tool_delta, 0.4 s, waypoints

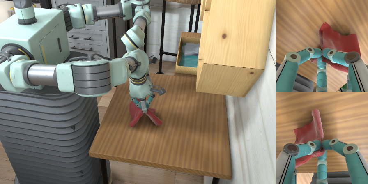R 27 734 837, 15 98 11, -82 19 -54, 3, tips 0 -10 145, 8 3 144, -8 4 144. L 19 732 943, 17 98 -8, 88 -19 -44, 2, tips 0 9 145, 8 -4 144, -7 -5 144. Base. Camera 846, 0 62 79, 100 0 0

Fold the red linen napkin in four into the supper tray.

R506495475510508508497t500508496i488495493m512493493 L501516476490503509498t500492496i489506493m512507493 B500500500
